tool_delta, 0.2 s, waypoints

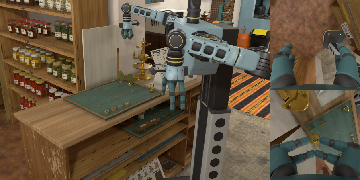R -51 420 1991, 0 100 0, 33 0 -94, 19, tips 19 -18 109, 19 17 108, -19 7 108, -19 -6 108. L 143 416 955, 0 100 0, -16 0 99, 112, tips 19 66 131, 19 -66 131, -19 -66 131, -19 66 131. Base. Camera 751, 1 37 93, 100 -1 0

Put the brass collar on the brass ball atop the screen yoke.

R498501500500500500485t500502499i500496498m500499499r500502499 L502499501500500500500 B496499500
